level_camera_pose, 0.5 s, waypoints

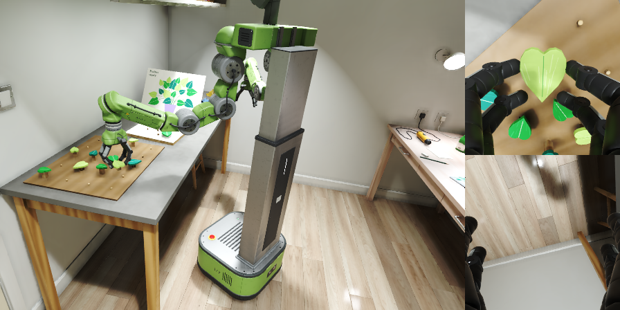R 146 579 1944, 0 100 0, -90 0 43, 126, tips 18 -74 147, 18 74 147, -18 74 147, -18 -74 147. L -420 620 1057, 0 100 -1, -74 -1 -67, 42, tips 18 29 146, 18 -29 146, -18 -24 145, -18 24 145. Base. Camera 714, 5 45 89, 100 -10 0
R537645736500600500410500543126t500500500i500500500m500500500r500500500 L395655514500600499426499433042t500500500i500500500m500500500r500500500 B500500500

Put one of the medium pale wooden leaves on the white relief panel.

L399655546500600500474500403028t500496499i500507499r500499500
